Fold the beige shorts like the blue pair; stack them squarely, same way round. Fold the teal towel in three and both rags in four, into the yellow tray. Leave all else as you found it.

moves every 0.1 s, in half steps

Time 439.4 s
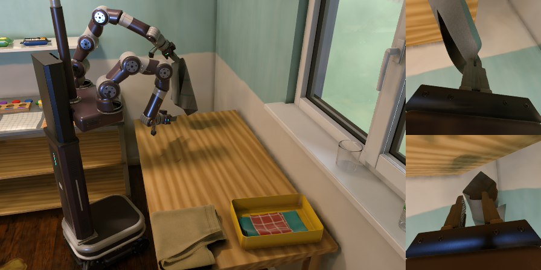C530 R461738714549535580415499552033e453652674 L469665749552574542484460590003e373598727

hold
hold
hold
hold
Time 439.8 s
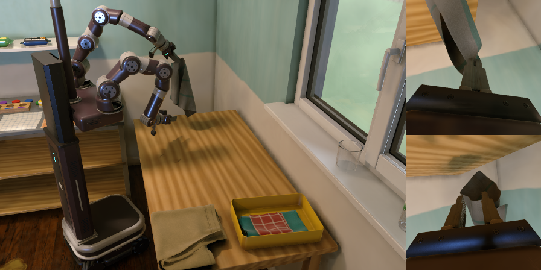C530 R461738714549535580415499552033e453652674 L469665749552574542484460590003e373598727

hold
hold
hold
hold
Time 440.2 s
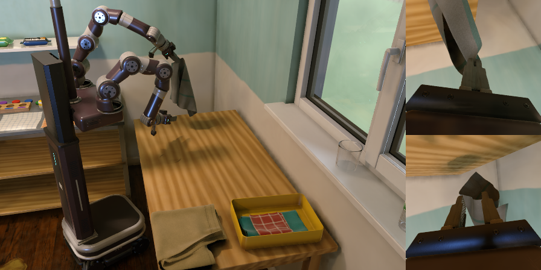C530 R461738714549535580415499552033e453652674 L469665749552574542484460590003e373598727

hold
hold
hold
hold
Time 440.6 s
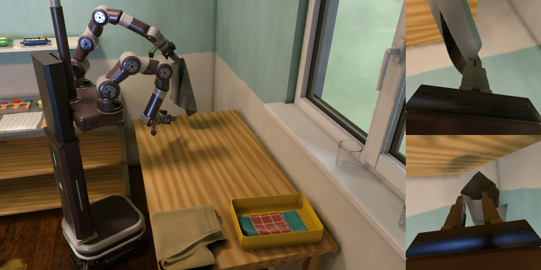C530 R461738714549535580415499552033e453652674 L469665749552574542484460590003e373598727

hold
hold
hold
hold
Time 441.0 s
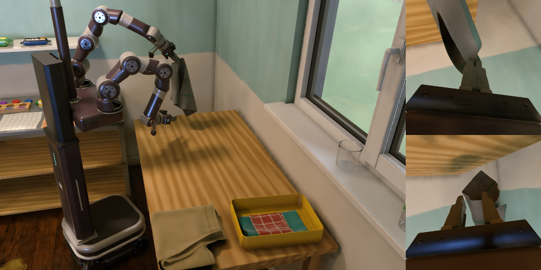C530 R461738714549535580415499552033e453652674 L469665749552574542484460590003e373598727

hold
hold
hold
hold
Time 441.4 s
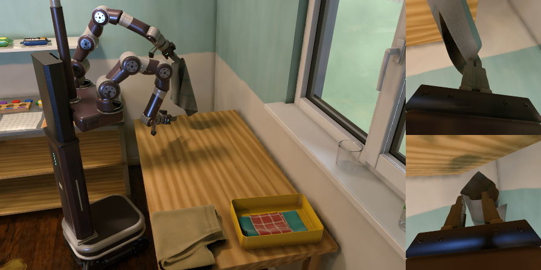C530 R461738714549535580415499552033e453652674 L469665749552574542484460590003e373598727

hold
hold
hold
hold
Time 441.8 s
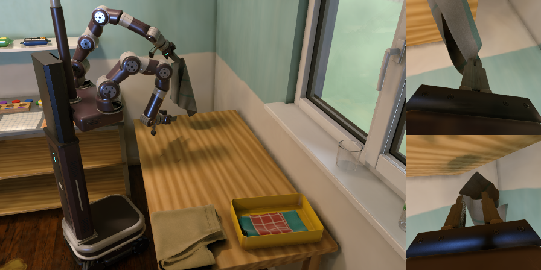C530 R461738714549535580415499552033e453652674 L469665749552574542484460590003e373598727

hold
hold
hold
hold
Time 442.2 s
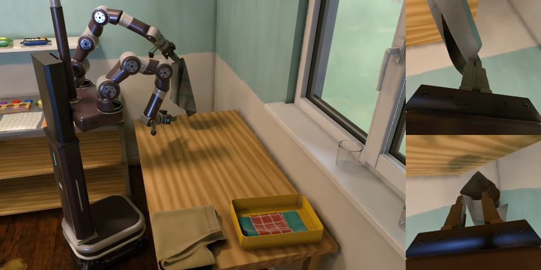C530 R461738714549535580415499552033e453652674 L469665749552574542484460590003e373598727

hold
hold
hold
hold
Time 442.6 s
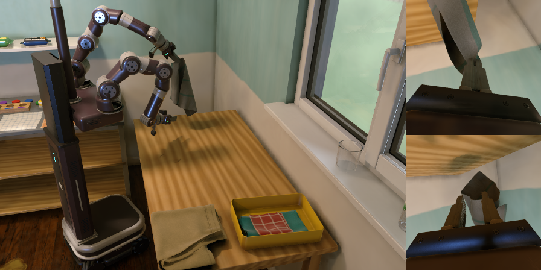C530 R461738714549535580415499552033e453652674 L469665749552574542484460590003e373598727

hold
hold
hold
hold
hold
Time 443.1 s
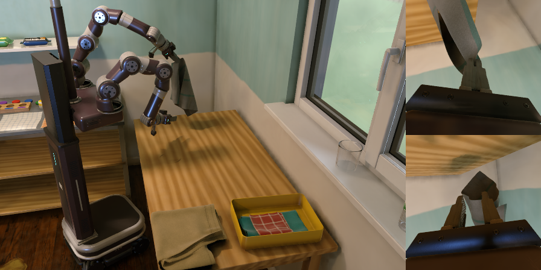C530 R461738714549535580415499552033e453652674 L469665749552574542484460590003e373598727

L496498501496496499500
R496496501 L496498501493492496500
R496494501499502498500 L498498501490490494500
R496494501 L498498501487486491500
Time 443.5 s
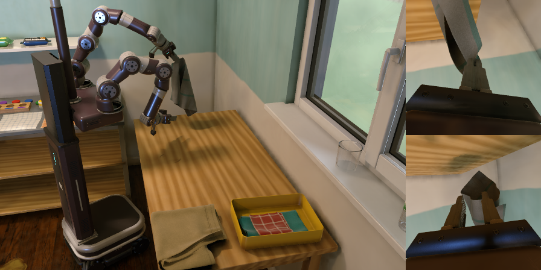C530 R461737714550534580415500553033e452651675 L469665749552575541477466591003e373598727

R494494502500502500500 L496498501487482489500
R494494500498504501500 L496498501485482490500
R494494500 L499498502482480488500
R495494504500502500500 L499496502482480488500
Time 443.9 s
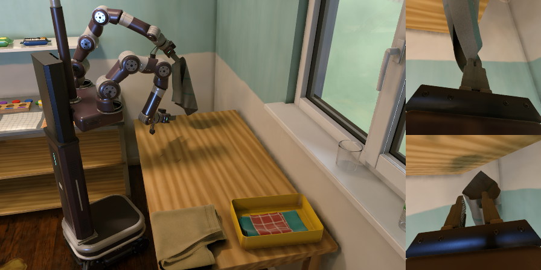C530 R460736714551535579416500554033e451650676 L469665749552576539461480590003e373598727

R497494503500502500500 L498498501482480488500
R496494501498504501500 L498498501482480488500
R494494500 L498498501482482488500
R494494502500502500500 L498498501482480488500
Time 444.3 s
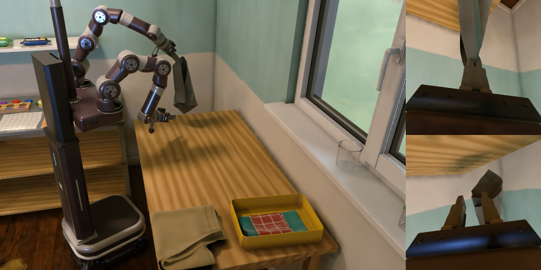C530 R460735715552536577417500556033e450649678 L469665749553577536447496585003e373598728

R494494502500502500500 L499498502482480488500
R494494502499504498500 L499498502482480488500
R494494502 L496498501482480488500
R494494502498502501500 L496498501482480488500
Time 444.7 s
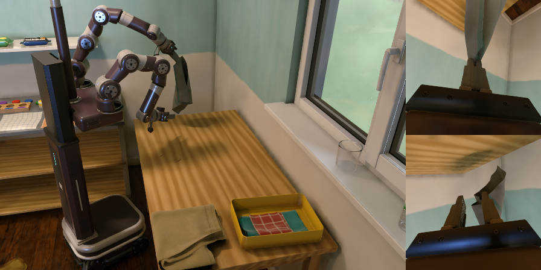C530 R459734715554536576418500558033e449649681 L470665750554577534435512575003e373598729

R494494502498502501500 L498496501482480488500
R494494502500504500500 L498496501482480488500
R496494501500504500500 L499498502482480488500
R494494502 L499498502483480490500
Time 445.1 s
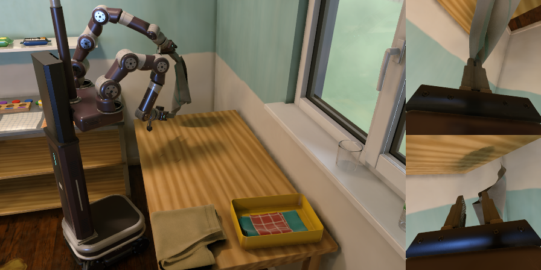C530 R459734715556537574420500560033e447648683 L470664750555577532426527561003e372598729

R494494502498502501500 L498498501483480490500
R494494502 L498498501483480490500
R496494501500504500500 L498498501483480490500
R495494504500504500500 L498498501483480490500
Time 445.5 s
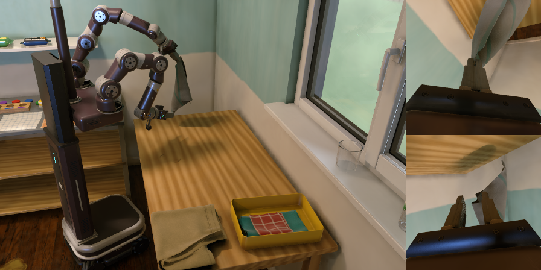C530 R458733716557538573421500561033e446646685 L470664750555577531420538547003e372598730

R495494504 L498498501481480491500
R494494502498502501500 L498498501481480491500
R494494502 L498498501483480490500
R494494502500502500500 L498498501483480490500
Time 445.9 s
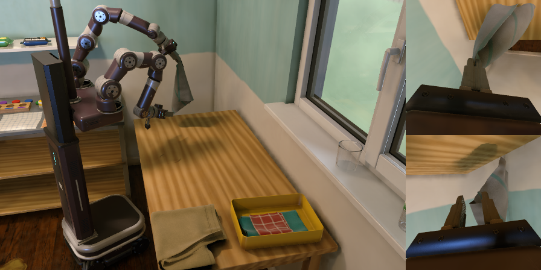C530 R457732716558539572422500562033e444645687 L470665750556578528417550526003e372598730

R496494501500504500500 L498498501482478488500
R494494502 L500498500483480490500
R494494502498502501500 L498498501481480491500
R494494502498504501500 L498498501481480491500
